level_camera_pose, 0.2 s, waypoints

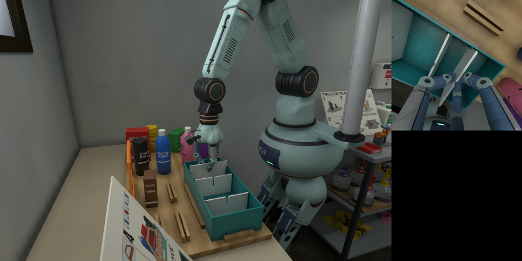R 41 355 649, 0 100 -4, -28 4 96, 0, tips 0 -10 146, 6 4 145, -5 4 146. Base. Camera 455, 0 33 94, 100 0 0
R510589412500600496472504596000t500500500i500500500m500500500 B500500500

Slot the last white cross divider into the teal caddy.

R510594412500600496472504596002t500514493i485491489m516490487
